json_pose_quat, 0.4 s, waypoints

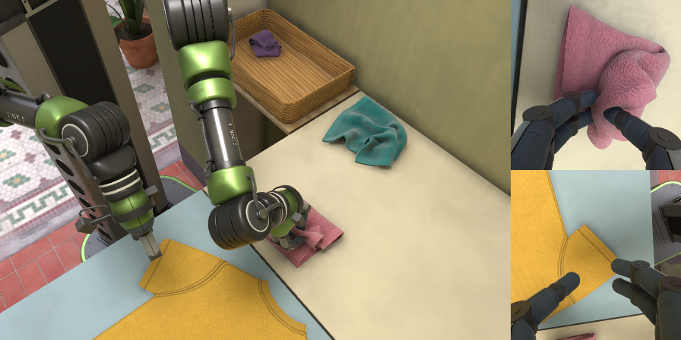R 331 -228 113, 0 0 -100, -91 42 0, 33, tips 0 -26 145, 12 24 147, -12 24 146. L 531 -29 38, 17 28 -95, 5 96 29, 3, tips 0 13 145, 12 -6 146, -12 -7 147. Base. Camera 683 -412 776, -33 51 -79, 84 54 0
{"right": {"position": [0.331, -0.228, 0.113], "rotation": [0.000, 0.538, -0.843, 0.002], "gripper": 0.033, "thumb": [0.000, -0.026, 0.145], "index": [0.012, 0.024, 0.147], "middle": [-0.012, 0.024, 0.146]}, "left": {"position": [0.531, -0.029, 0.038], "rotation": [0.080, 0.039, 0.986, 0.144], "gripper": 0.003, "thumb": [0.000, 0.013, 0.145], "index": [0.012, -0.006, 0.146], "middle": [-0.012, -0.007, 0.147]}, "base": [0.000, 0.000, 0.000]}

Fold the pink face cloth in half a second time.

{"right": {"position": [0.331, -0.229, 0.113], "thumb": [0.000, -0.025, 0.145], "index": [0.012, 0.024, 0.146]}, "left": {"position": [0.530, -0.032, 0.038], "rotation": [0.083, 0.038, 0.986, 0.142], "gripper": 0.005, "thumb": [0.000, 0.016, 0.144], "index": [0.012, -0.015, 0.146], "middle": [-0.012, -0.015, 0.146]}}
